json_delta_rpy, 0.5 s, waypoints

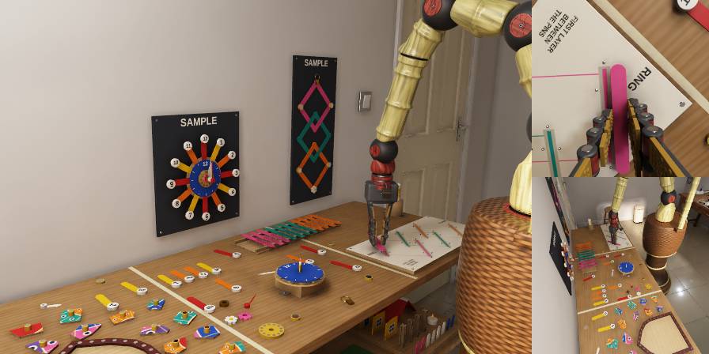R 498 -9 46, 0 0 -100, 63 77 0, 18. Base. Camera -344 1097 527, 77 -60 -21, -62 -79 1

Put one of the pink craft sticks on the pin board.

{"arm": {"position": {"x": -10.9, "y": -15.5, "z": -14.9}, "rotation": {"roll": -0.2, "pitch": 0.1, "yaw": 0.1}, "grip": 0.26}, "base": {"forward": 0.2, "left": 0.4, "turn_left": 0.0}}
